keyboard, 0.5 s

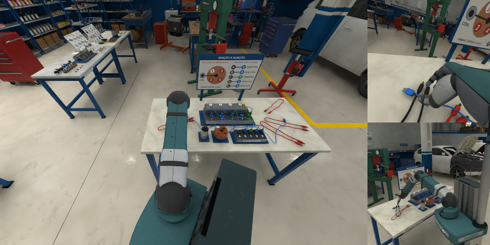R -39 753 866, -37 90 24, 54 0 84, 15, tips 15 25 124, 16 68 125, 7 43 74. Base. Head -65 46. Camera 1626, 0 72 69, 100 0 0

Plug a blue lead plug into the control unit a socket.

> a8 f7 w6 q1
